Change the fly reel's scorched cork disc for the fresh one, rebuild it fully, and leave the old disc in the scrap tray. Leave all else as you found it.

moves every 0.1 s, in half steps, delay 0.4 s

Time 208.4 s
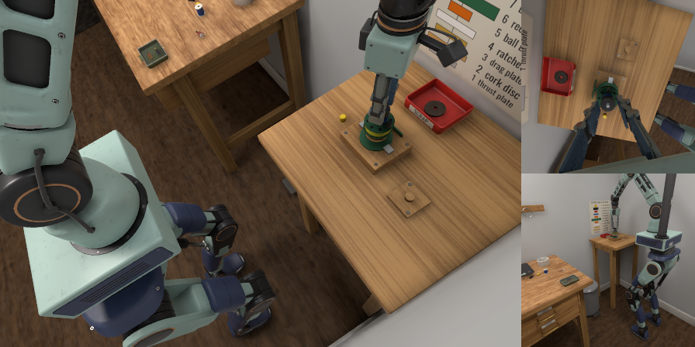C562 R534630347500600500459500409039e461514327

R500500500500390500500
R500500500500390500500
R500502500501388501500
R499500499501390501500
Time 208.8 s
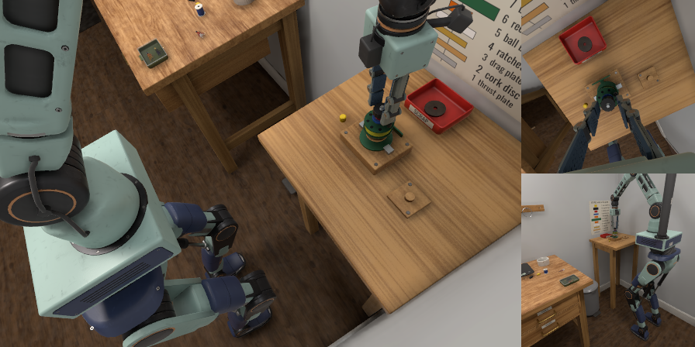C562 R534630347500600500540500408039e464514321

R499500499500390500500
R500502500500390500500
R500502500500388500500
R500500500500388500500
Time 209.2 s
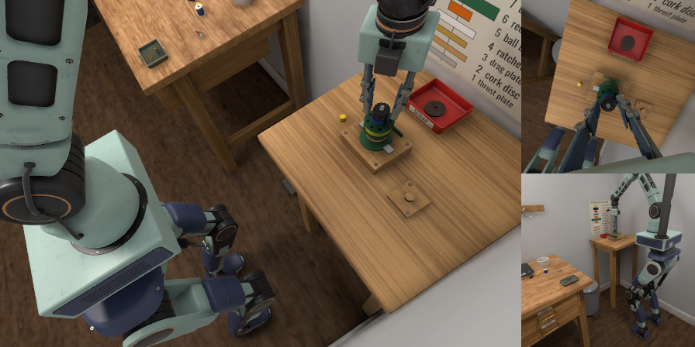C562 R534630346500600500595500468039e466513315

R499500501500390500500
R500502500500390503500
R500502500500388503500
R500500500500394500500
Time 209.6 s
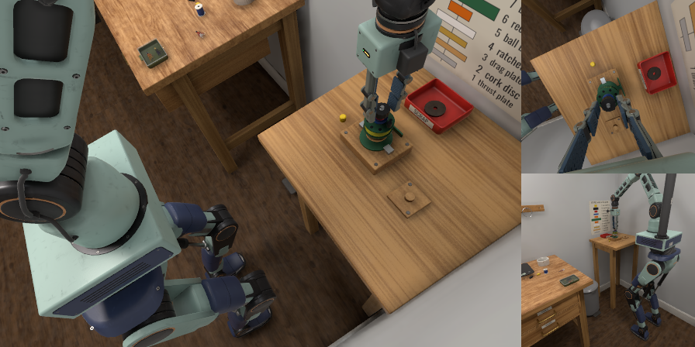C562 R534631346500600500587500549039e469514309

R500500500501414499500
R500500500500440500479
R501502499500488500500
R500500500500536500500
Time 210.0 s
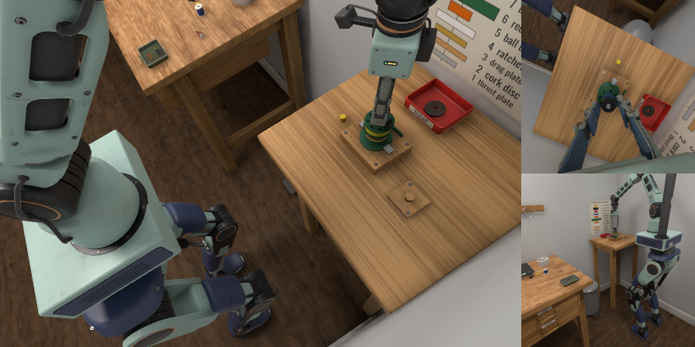C562 R534631346500600500523500597039e472516303

R500500500500576500500
R500500500500602500500
R500500500500610500500
R500500500500612500500
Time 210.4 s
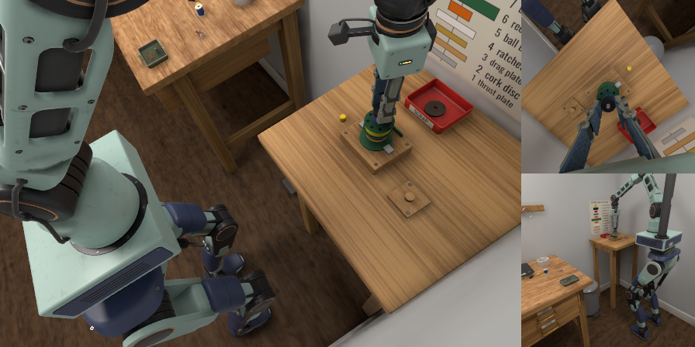C562 R534631346500600500495500600029e473517299

R500500500499612499500
R499500499499610499500
R499500499499610499500
R499500499500612500500
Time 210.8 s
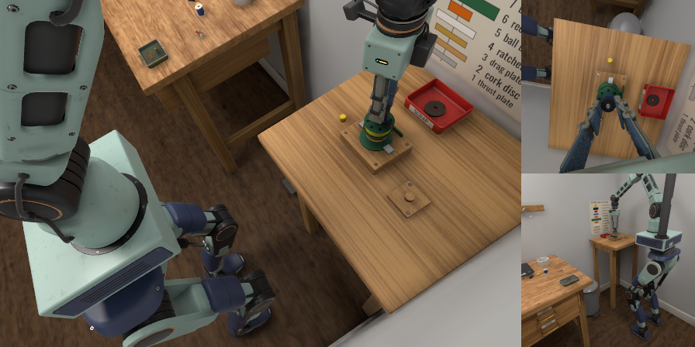C562 R534631347500600500564500577029e471516305

R499500499500612500500
R499500499499610499500
R499500499499612499500
R499500499499610499500
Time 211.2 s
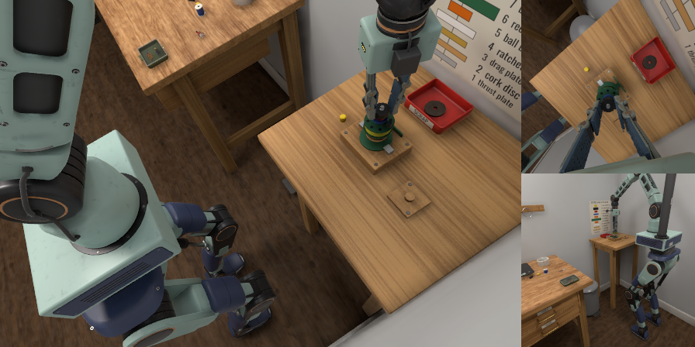C562 R534631347500600500600500504029e468514311

R499500499499610499500
R499500499497612500500
R497498500497612500500
R497498500499610499500
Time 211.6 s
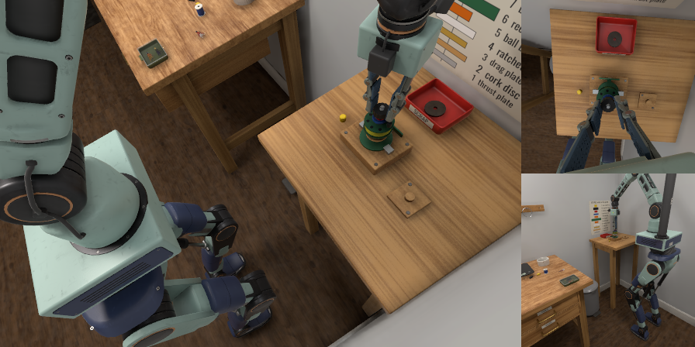C562 R534631347500600501570501429029e466514317

R497498500499610499500
R497498500499612501500
R497498500499610501500
R497498500499612501500
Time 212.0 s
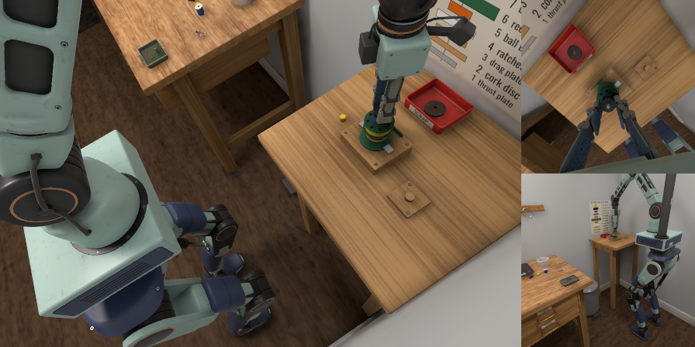C562 R534631346500600501495501400029e463514323

R499498501499610501500
R499498501499612501500
R499498501499612501500
R499498501499612501500
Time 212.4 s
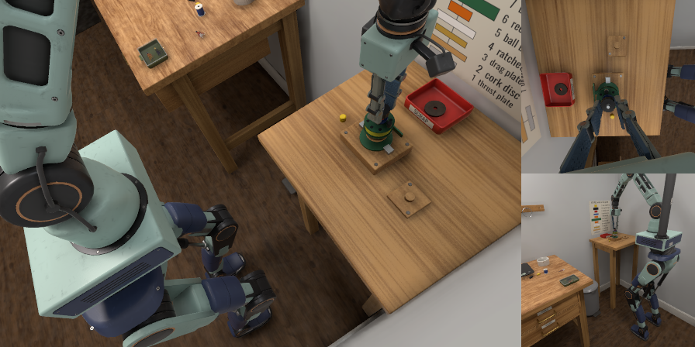C562 R534631346500600501423500437029e461514329

R499498501499610501500
R500498500500606500500
R500498500500588500500
R500498500500564500500
